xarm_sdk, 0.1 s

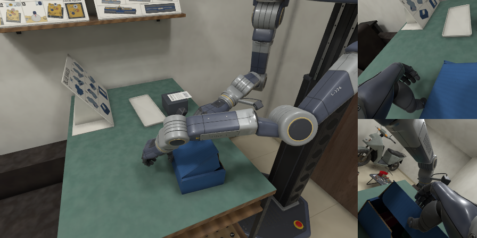R 464 15 940, 49 16 -86, 81 27 52, 49, tips 16 14 124, 21 78 126, 4 78 125, -13 79 121, -28 80 110. L 608 -27 852, -26 -12 -96, -71 70 10, 48, tips 15 -16 124, 21 -78 125, 4 -78 125, -13 -79 121, -28 -81 109. Base. Camera 732 482 1387, -29 -77 -57, -93 37 -2
right.set_servo_cartesian([463.8, 14.7, 939.8, 148.8, 0.3, 108.3])
right.set_gripper_position(434)
right.move_thumb(15.8, 14.3, 124.3)
right.move_index(21.1, 78.3, 125.8)
right.move_middle(3.7, 78.5, 125.0)
right.move_ring(-12.5, 78.7, 121.4)
right.move_little(-27.8, 80.3, 109.7)
left.set_servo_cartesian([607.8, -27.3, 852.4, 173.8, -15.7, -132.9])
left.set_gripper_position(422)
left.move_thumb(14.7, -15.7, 124.2)
left.move_index(21.1, -78.2, 125.4)
left.move_middle(4.3, -78.5, 125.3)
left.move_ring(-12.9, -79.4, 121.4)
left.move_little(-27.6, -80.8, 109.1)
base.move(0.0, 0.0, 0.0)

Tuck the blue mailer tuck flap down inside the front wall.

right.set_servo_cartesian([467.1, 14.5, 923.2, 152.5, 0.1, 108.0])
right.set_gripper_position(428)
right.move_thumb(15.6, 15.3, 124.6)
right.move_little(-27.8, 80.4, 109.7)
left.set_servo_cartesian([607.7, -27.3, 851.9, 173.8, -15.7, -132.8])
left.set_gripper_position(429)
left.move_thumb(15.5, -14.8, 124.3)
left.move_index(21.0, -78.0, 125.5)
left.move_middle(4.3, -78.8, 126.1)
left.move_ring(-12.9, -79.2, 121.4)
left.move_little(-27.1, -80.9, 109.1)
